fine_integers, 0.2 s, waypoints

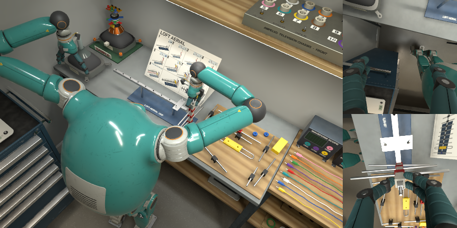R 410 -163 175, 2 -2 -100, 99 -16 2, 15, tips 0 -16 145, 12 16 146, -12 16 146. L 215 377 333, 0 0 -100, 0 -100 0, 126, tips 0 75 145, 12 -74 147, -12 -74 147. Base. Camera -432 -409 1186, 57 24 -78, 46 -89 6
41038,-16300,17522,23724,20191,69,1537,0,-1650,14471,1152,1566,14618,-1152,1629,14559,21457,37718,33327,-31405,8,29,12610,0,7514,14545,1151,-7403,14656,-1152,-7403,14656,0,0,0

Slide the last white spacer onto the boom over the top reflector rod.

41024,-16329,17276,23731,20194,27,1887,0,-1904,14469,1151,1817,14618,-1152,1880,14559,21489,37713,33343,-31404,6,17,12610,0,7514,14544,1152,-7403,14656,-1151,-7403,14656,-7,3,0
